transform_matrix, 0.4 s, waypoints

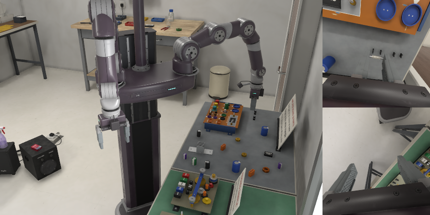R 320 -260 245, 0 0 -100, 0 100 0, 94. L 84 623 84, 0 1 -100, -73 69 1, 31. Base. Camera 1322 -490 938, -81 35 -47, 40 91 -1
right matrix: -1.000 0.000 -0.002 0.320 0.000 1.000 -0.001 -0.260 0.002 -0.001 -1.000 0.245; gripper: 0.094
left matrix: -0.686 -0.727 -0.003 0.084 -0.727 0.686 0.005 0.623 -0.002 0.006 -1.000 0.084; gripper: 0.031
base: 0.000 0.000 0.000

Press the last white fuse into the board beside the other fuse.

right matrix: -1.000 0.000 -0.001 0.320 0.000 1.000 0.001 -0.260 0.001 0.001 -1.000 0.245
left matrix: -0.686 -0.728 -0.004 0.019 -0.727 0.686 -0.003 0.476 0.005 0.001 -1.000 0.098; gripper: 0.000
